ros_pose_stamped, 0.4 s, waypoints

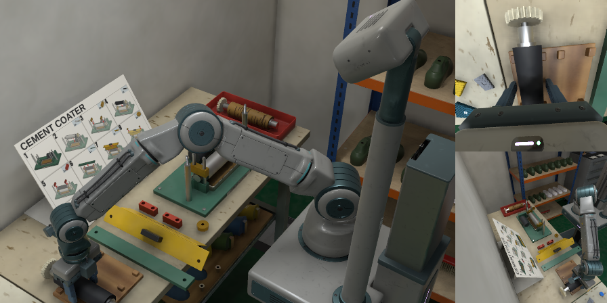R 479 472 37, 0 1 -100, 4 -100 -1, 61. Base. Camera -352 1030 1208, 46 -64 -62, -81 -59 1
pose: {position: {x: 0.4787, y: 0.4717, z: 0.0367}, orientation: {x: -1.000, y: -0.021, z: -0.001, w: 0.005}}
gripper: {position: 0.0607}
base: {forward: 0.0000, left: 0.0000, turn_left: 0.000}

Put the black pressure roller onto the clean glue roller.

pose: {position: {x: 0.4789, y: 0.4719, z: 0.0371}, orientation: {x: -1.000, y: -0.021, z: -0.001, w: 0.005}}
gripper: {position: 0.0347}
